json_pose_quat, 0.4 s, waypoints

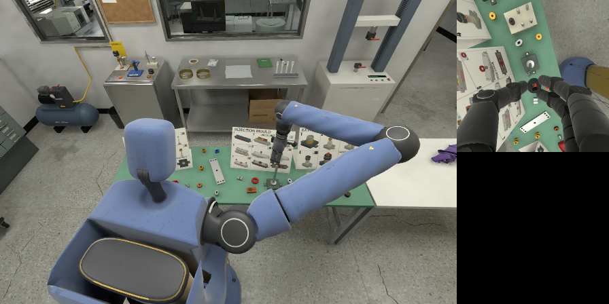R 626 -346 1065, -1 0 -100, -98 19 1, 17, tips 0 -20 176, 15 19 178, -15 18 178. Base. Camera -201 -302 2012, 64 19 -74, 25 -97 -3
{"arm": {"position": [0.626, -0.346, 1.065], "rotation": [0.007, 0.637, -0.771, -0.003], "gripper": 0.017, "thumb": [0.000, -0.020, 0.176], "index": [0.015, 0.019, 0.178], "middle": [-0.015, 0.018, 0.178]}, "base": [0.000, 0.000, 0.000]}

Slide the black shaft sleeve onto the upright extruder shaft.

{"arm": {"position": [0.636, -0.359, 0.914], "rotation": [-0.142, 0.643, -0.742, -0.124], "gripper": 0.002, "thumb": [0.000, -0.013, 0.174], "index": [0.015, 0.014, 0.176], "middle": [-0.015, 0.013, 0.176]}, "base": [0.000, 0.000, 0.001]}
